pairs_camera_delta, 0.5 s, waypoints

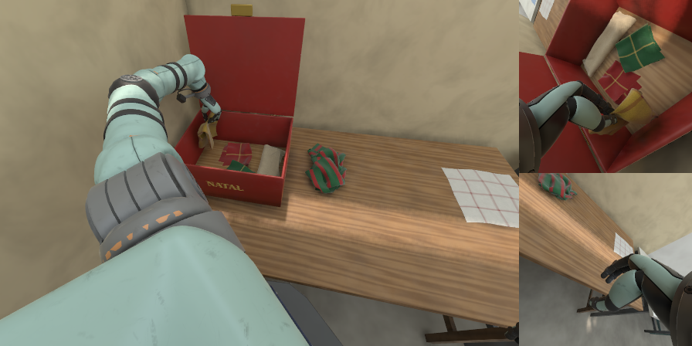R 446 313 361, 3 64 77, 49 -68 55, 40, tips 12 13 104, 18 65 105, 3 65 105. L -198 -207 825, -38 42 83, -91 -32 -25, 0, tips 13 -30 104, 18 -41 105, 7 -42 105. Base. Head 54 49. Camera 1475, -3 -64 -77

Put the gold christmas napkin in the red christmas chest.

R: position x=+1 y=+0 z=+0 rotation rx=+0.1 ry=+0.0 rz=+0.0 grip=-1 thumb thumb_x=+0 thumb_y=+0 thumb_z=+0 index index_x=+0 index_y=+0 index_z=+0 middle middle_x=+0 middle_y=+0 middle_z=+0 | L: position x=-6 y=+10 z=+11 rotation rx=+0.2 ry=-0.2 rz=+0.2 thumb thumb_x=+3 thumb_y=-26 thumb_z=-13 index index_x=-2 index_y=+16 index_z=-9 middle middle_x=-3 middle_y=+9 middle_z=-5 | base forward=+0 left=+0 turn_left=+0.0 | head pan=-0.1 tilt=+0.0
